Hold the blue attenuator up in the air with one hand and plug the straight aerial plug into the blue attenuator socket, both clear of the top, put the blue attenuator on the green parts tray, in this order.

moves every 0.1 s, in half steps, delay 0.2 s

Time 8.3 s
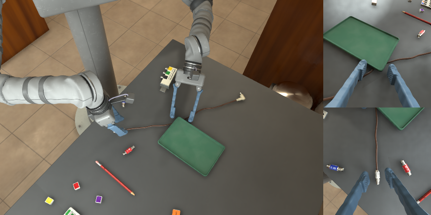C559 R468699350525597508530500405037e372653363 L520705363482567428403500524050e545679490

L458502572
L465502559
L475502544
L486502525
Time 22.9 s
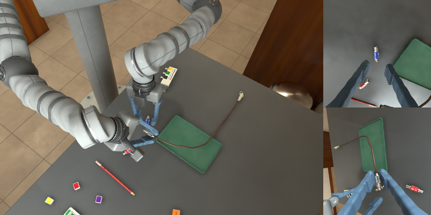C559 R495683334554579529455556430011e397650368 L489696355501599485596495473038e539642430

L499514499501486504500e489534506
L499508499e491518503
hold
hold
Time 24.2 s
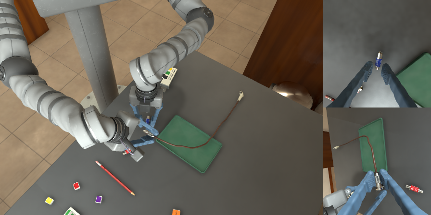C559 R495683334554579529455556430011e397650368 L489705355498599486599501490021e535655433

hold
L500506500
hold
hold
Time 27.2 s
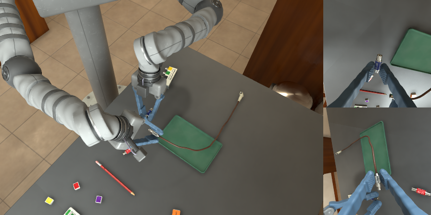C559 R499682335556578527451558435011e399650369 L490691355494596471586491450012e543649438

R516498502503508500500 L506486503482548496500
R516500502503508500500 L506488503482548496500
R514500500501508499500e503498500 L504490501482548496500
R514500500501508499500e501496499 L504490501480550494500
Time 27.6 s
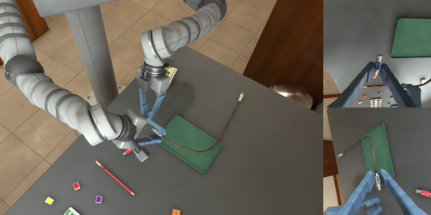C559 R502682335558578526449559437011e401650370 L491689355488593465570483431012e547649443

R514498500501508499500 L506490503482550496500
R516496502504508499500 L504492504482550496500
R516498502 L504492504482548496500
R516498502504506499500 L504492504482548496500
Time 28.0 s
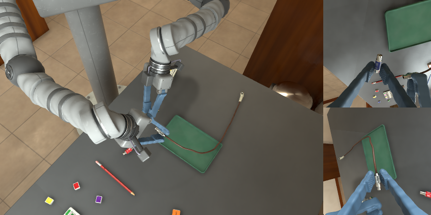C559 R504682335559577525446560440011e402650370 L491687356481590460550474417012e550650448

R516498502501506499500 L506492503479548495500
R516498502501508499500 L506492503479550495500
R516500502501508499500 L506494503482550496500
R516500502503508500500 L504492504482548496500
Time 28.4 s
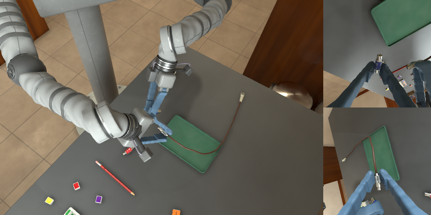C559 R506682335560576524445561443011e403650370 L492686356472586457526464410012e553650453

R516498502503508500500 L504492504482548496500
R516498502503508500500 L506492503482548496500
R516498502503508500500 L506492503482548496500
R514498503504508499500 L506492503482550496500
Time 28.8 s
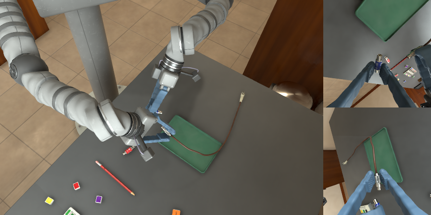C559 R509682335561576522443562446011e404650371 L493685357463583458502455411012e555650456

R513500504 L506492503480550494500
R513498504503506497500 L506492503480550494500
R511498506501506499500 L506494503480548494500
R510498507501508499500 L506492503482548496500
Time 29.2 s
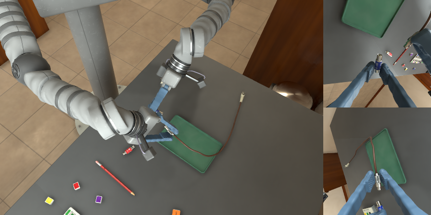C559 R511681336562575521441563450011e406650372 L493684357455580460478447418012e556649458

R504498510 L508492503482548496500
R498500513503506500500 L507492502482548496500
R494500514e482510496 L508494500483544497500
R491500514e479508493 L509496497486538497500
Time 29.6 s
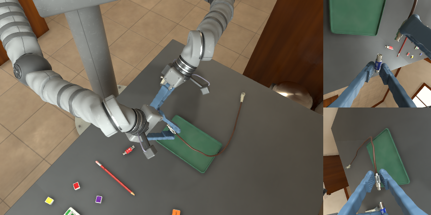C559 R512681337563575520440564452011e406652373 L494683358447578465457440432012e557647458

R493500513e482504493 L511498492489530497500
L513498485492522497500
R496500507 L513498485494514497500
L511498486
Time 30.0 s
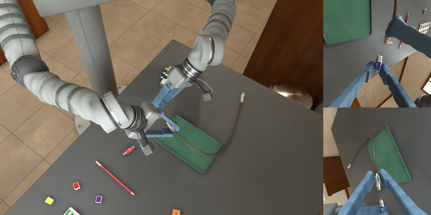C559 R511681339564575519439564454011e403653372 L496682357442576471443436448012e556646456

L506500492499504499500
hold
hold
hold
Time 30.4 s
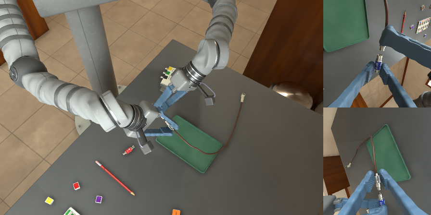C559 R511681340564575520439564454011e402654372 L497682355441576473439436453012e555645453

hold
hold
R497502503499500499500
R494502508
R493504510
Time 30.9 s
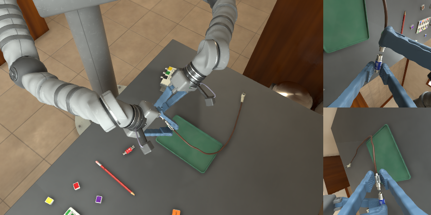C559 R511681340564575520439564454011e402654372 L498682355441576473439436454012e555645453

R491502511499500499500
R491502511
R490502513
R493500510
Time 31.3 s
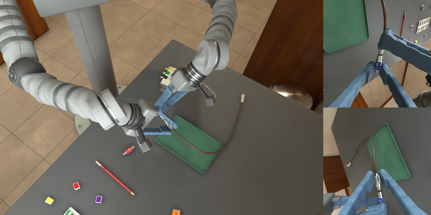C559 R510681341564574519439564454011e400656372 L498682355441576473439436454012e555645453

hold
hold
hold
R497500506
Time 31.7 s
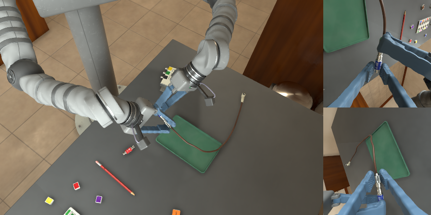C559 R509681342564574519439564454011e399657372 L497682355441576473439436454012e555645453

R494500508
R491500511
R491500514 L503500497499500501500
R491500514506498494500 L504500496494500506500
R493500515513498487500 L506498494487500513500
